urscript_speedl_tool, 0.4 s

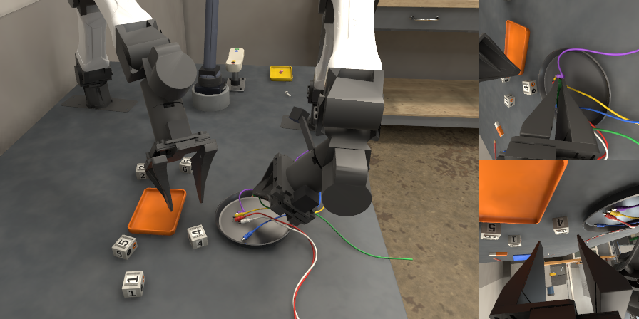R -92 410 471, 28 73 -63, 90 2 43, 48. L 32 411 498, -65 75 14, 76 65 3, 5. Camera 464, 0 57 82, 100 1 0

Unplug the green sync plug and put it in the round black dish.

speedl(in_tool([-0.020, 0.001, 0.004, 0.00, -0.23, -0.02]), a=5) # right
rq_move(91) # right
speedl(in_tool([0.000, 0.000, 0.000, 0.00, 0.00, 0.00]), a=5) # left
rq_move(255) # left
